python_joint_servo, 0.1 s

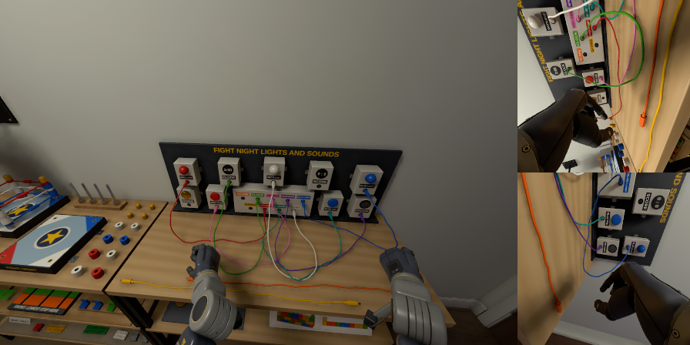R joints 20 -5 -5 125 -18 -54 -47, 443 -385 117, 27 -79 -55, 96 26 10, 7, tips 15 30 124, 15 63 125, 6 43 74, -10 40 66, -21 39 59. L joints -8 -7 -20 121 -57 -73 -11, 427 230 91, 27 79 -55, -96 27 -8, 7, tips 15 -30 125, 15 -63 125, 6 -43 74, -10 -40 66, -21 -39 59. Torso joints 544. Base. Camera 121 7 627, 84 7 -54, 8 -100 0
right.servo_j([0.351, -0.091, -0.094, 2.177, -0.321, -0.944, -0.817])
right.gripper.move(0.007)
right.move_thumb(0.015, 0.030, 0.124)
right.move_index(0.015, 0.063, 0.125)
right.move_middle(0.006, 0.043, 0.074)
right.move_ring(-0.010, 0.040, 0.066)
right.move_little(-0.021, 0.039, 0.059)
left.servo_j([-0.141, -0.127, -0.349, 2.106, -0.995, -1.272, -0.193])
left.gripper.move(0.007)
left.move_thumb(0.015, -0.030, 0.125)
left.move_index(0.015, -0.063, 0.125)
left.move_middle(0.006, -0.043, 0.074)
left.move_ring(-0.010, -0.040, 0.066)
left.move_little(-0.021, -0.039, 0.059)
torso.move(0.544)
base.move(0.000, 0.000, 0.000)

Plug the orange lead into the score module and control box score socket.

right.servo_j([0.392, -0.032, -0.053, 2.070, -0.373, -0.942, -0.733])
right.move_ring(-0.010, 0.040, 0.065)
left.servo_j([-0.136, -0.118, -0.358, 2.020, -1.048, -1.320, -0.049])
left.gripper.move(0.008)
left.move_index(0.015, -0.062, 0.125)
left.move_ring(-0.010, -0.041, 0.065)
left.move_little(-0.022, -0.039, 0.059)
